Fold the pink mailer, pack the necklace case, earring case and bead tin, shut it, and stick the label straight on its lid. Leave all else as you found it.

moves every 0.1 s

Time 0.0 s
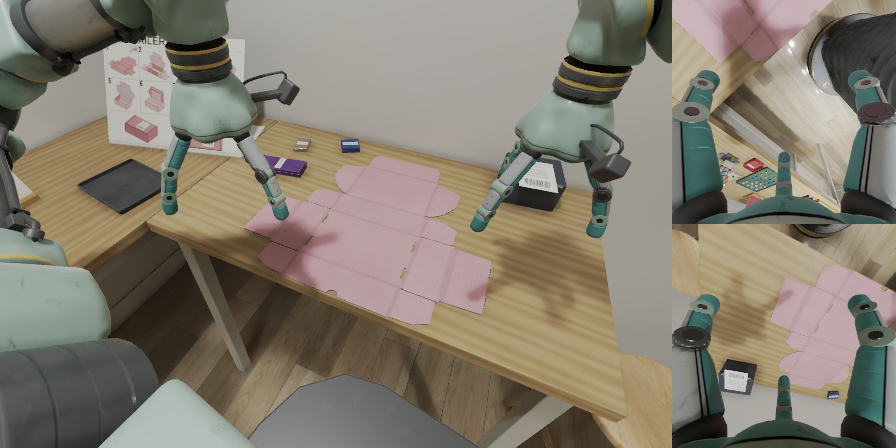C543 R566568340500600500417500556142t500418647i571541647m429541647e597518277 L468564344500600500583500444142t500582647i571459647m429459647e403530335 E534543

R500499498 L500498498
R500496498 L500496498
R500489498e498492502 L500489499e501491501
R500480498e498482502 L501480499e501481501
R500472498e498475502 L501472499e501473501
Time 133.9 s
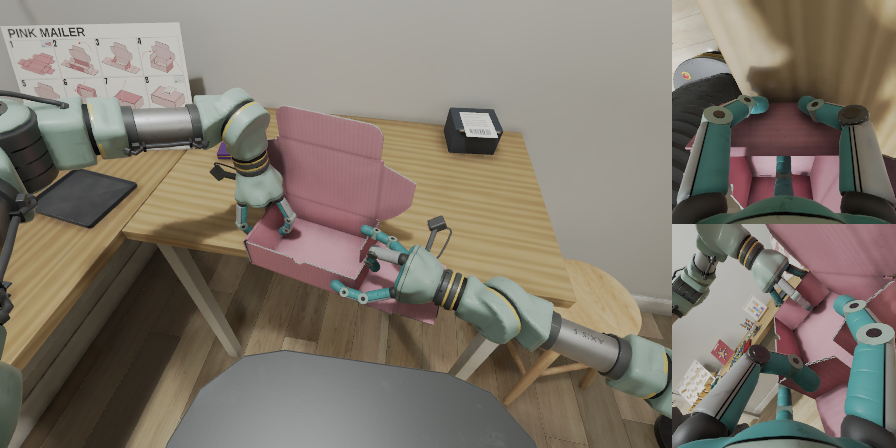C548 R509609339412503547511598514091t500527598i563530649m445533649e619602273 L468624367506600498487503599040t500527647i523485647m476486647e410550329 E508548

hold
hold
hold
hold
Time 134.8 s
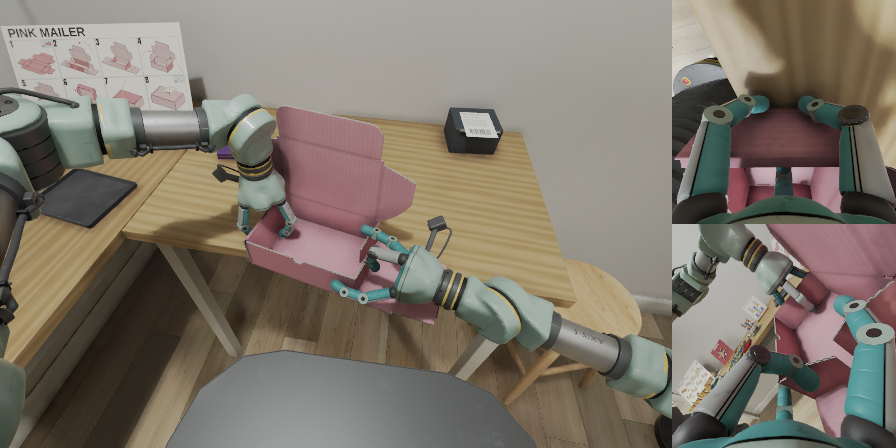C548 R509609339412503547511598514091t500527598i563530649m445533649e619602273 L468627368502600499487501599039t500527647i524486647m476486647e411550329 E508548

hold
hold
Lt500495500i495504500m501501500
hold
Lt500495500i495503500m500501500
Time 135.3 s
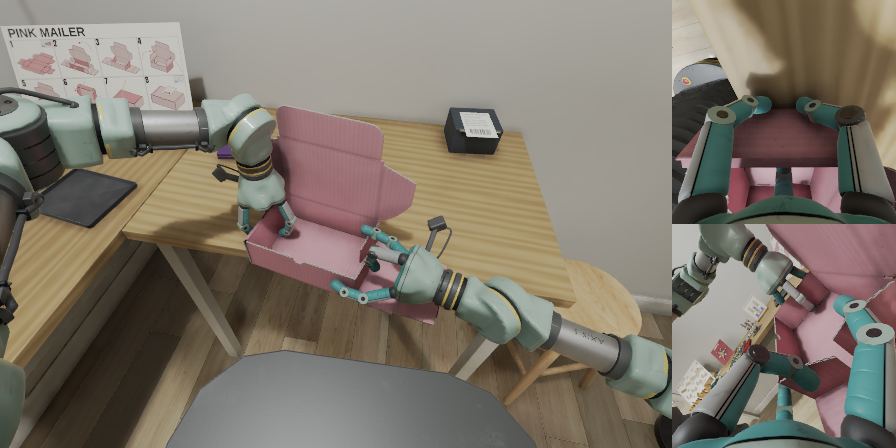C548 R509609339412503547511598514091t500527598i563530649m445533649e619602273 L468627368502600499487501599034t500523647i521488647m476486647e411549329 E508548

Lt500495500i494503500
Lt500495500i494503500
Lt500495500i494503500
Lt500495500i494503500
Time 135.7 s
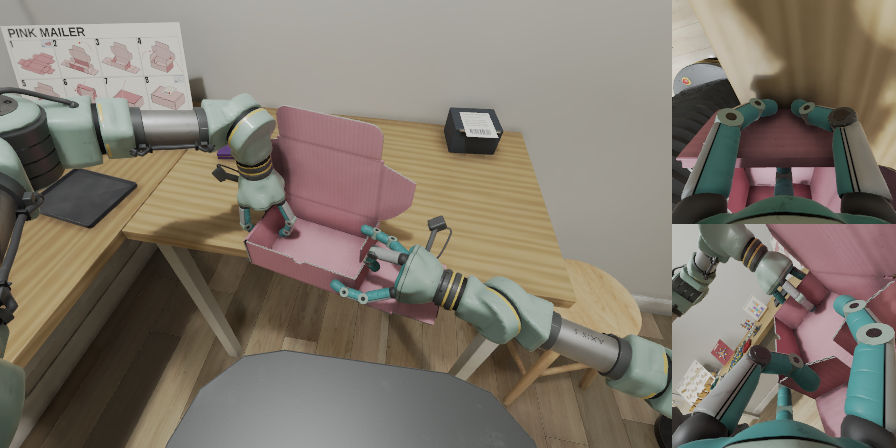C548 R509609339412503547511598514091t500527599i563530649m445533649e619602273 L468627368502600499487501599026t500517647i514492647m475486647e411549329 E508548

Lt500495500i494504500
Lt500495500i494504499
Lt500495500i499501499
Lt500494500
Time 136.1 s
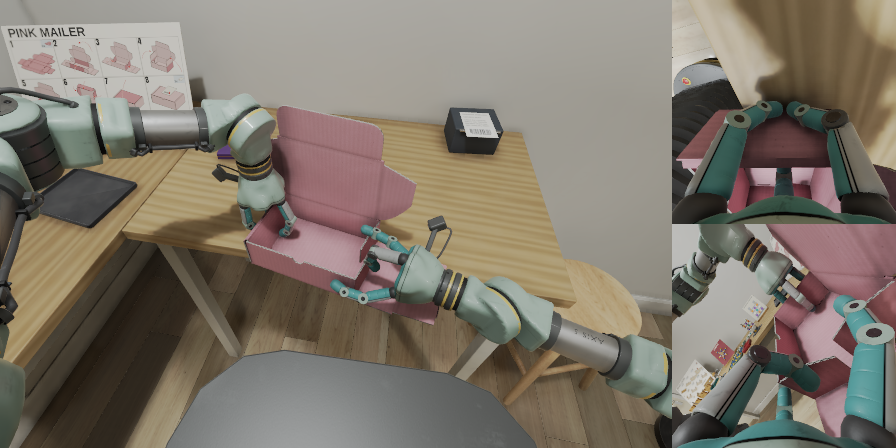C548 R509609339412503547511598514091t500527598i563530649m445533649e619602273 L468627368502600499487501599019t500512647i510495647m475486647e411549329 E508548

Lt500494499i500499499
Lt500493499
Lt500489494i487507493m514508495
Lt500481487i476514483m526515486
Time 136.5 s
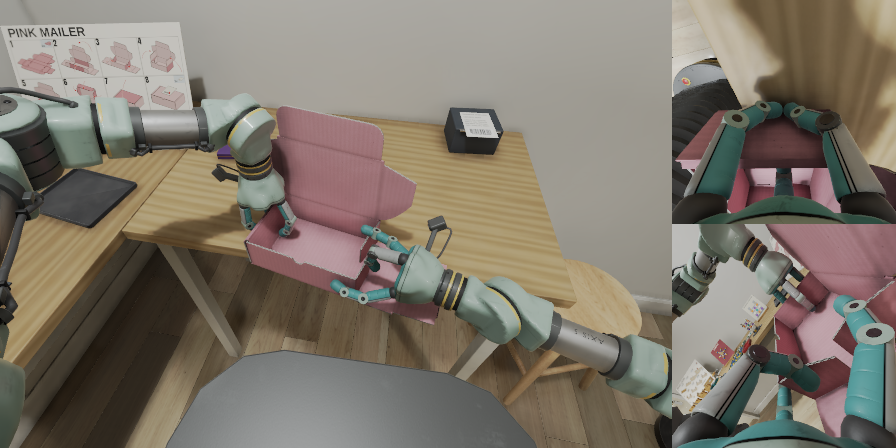C548 R509609339412503547511598514091t500527598i563530649m445533649e619602273 L468627368502600500487501599017t500509648i510495646m475486647e411549329 E508548

Lt500475481i470517474m532519478
Lt500478484i473516476m524514483
Lt500479486i475515479m521512486
Lt500477484i473516476m524514483
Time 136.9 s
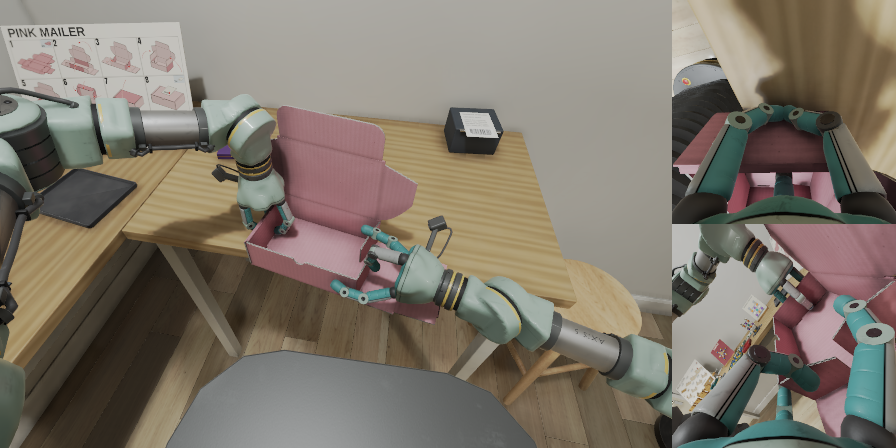C548 R509609339412503547511598514091t500527599i563530649m445533649e619601273 L467627368502600499487501599003t500505645i505497644m485491643e411549329 E508548

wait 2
L501501499
L501504499
hold
Lm524514484
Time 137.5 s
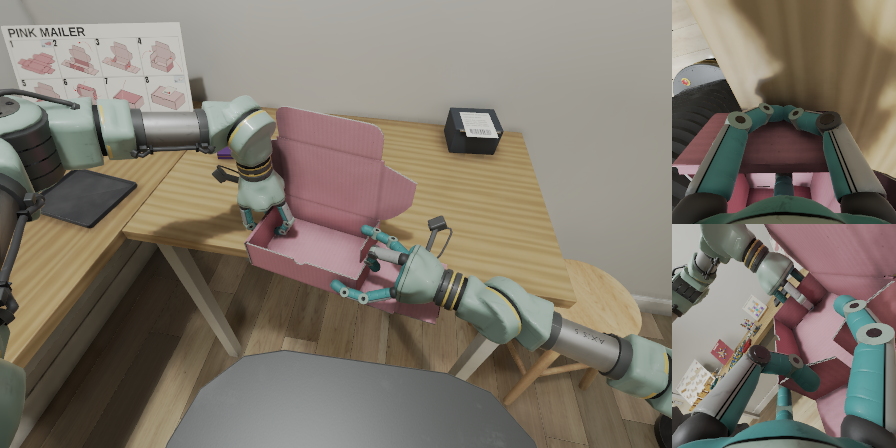C548 R509609339412503547511598514091t500527598i563530649m445533649e619601273 L468627368502600500487501599003t500505645i505497644m485491643e411550329 E508548

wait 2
Lt500481487i476514480m521512486
Lt500496495i491506492m511507495
Lt500513501i510495501m498499502
Lt500517501i517491502m493496503
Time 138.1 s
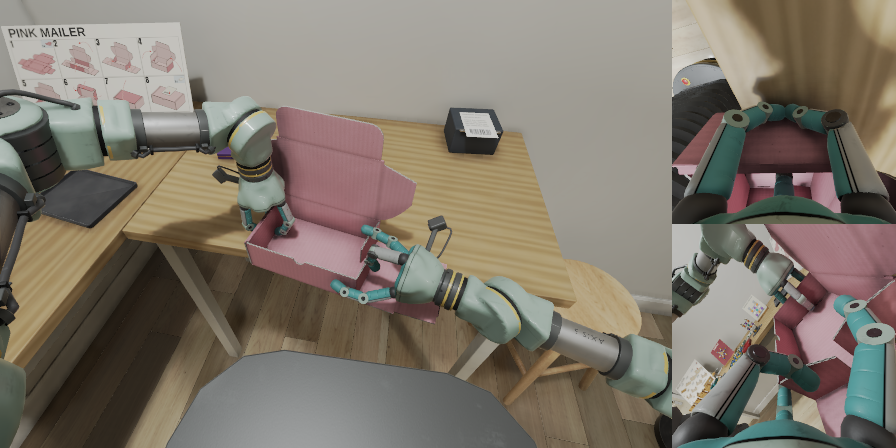C548 R509609339412503547511598514091t500527599i563530649m445533649e619601273 L468628368502600499487501599011t500512645i509496643m484491644e411550329 E508548

Lt500518502i516490503m492495503
L500500499i510493503m493495503
Lt500504501i504497501m493496503
hold
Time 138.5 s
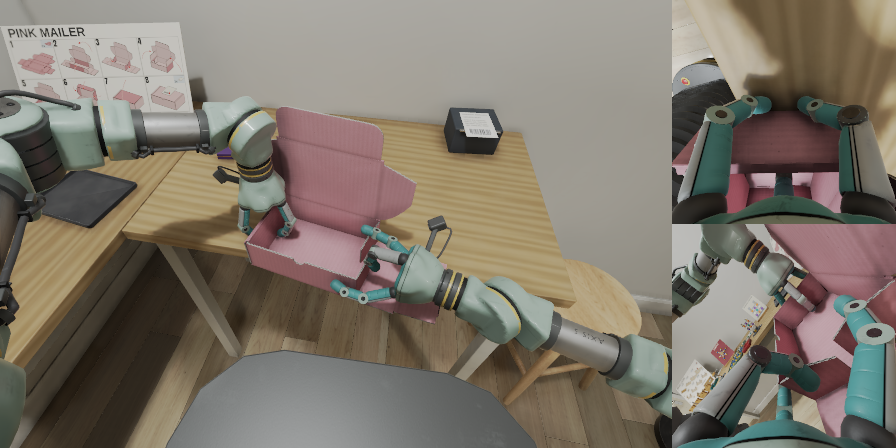C548 R509609339412503547511598514091t500527598i563530649m445533649e619602273 L468628368502600500487501599034t500526647i522487647m480488646e411550329 E508548

Lt500499500m494497503
L500500499m494497503
hold
hold
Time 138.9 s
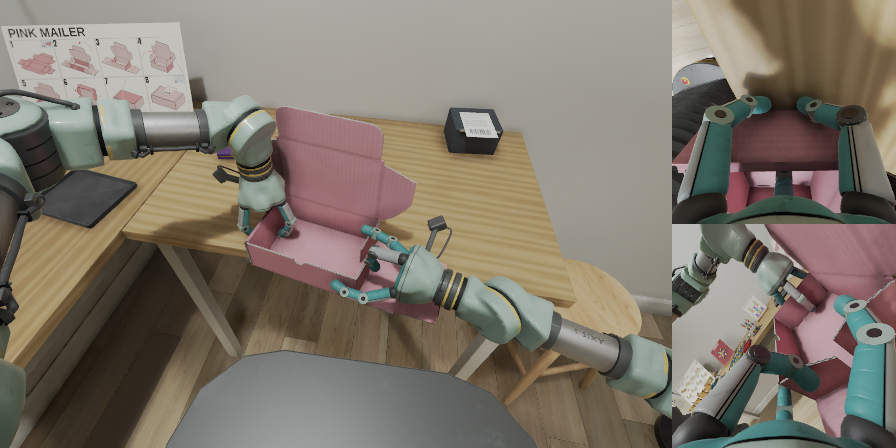C548 R509609339412503547511598514091t500527598i563530649m445533649e619601273 L468627368502600499487501599035t500525647i522487646m478487647e411550329 E508548

L499500499
hold
L499500499
Li499500500m497498501
hold
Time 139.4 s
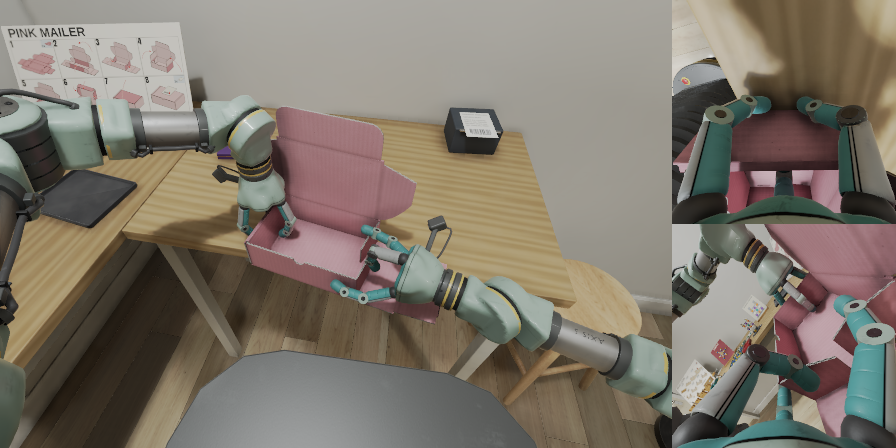C548 R509609339412503547511598514091t500527599i563530649m445533649e619602273 L468627368502600499487501599036t500525647i522487646m476487648e411550329 E508548

hold
Lm498499500
Lm499499500
Lm500499500
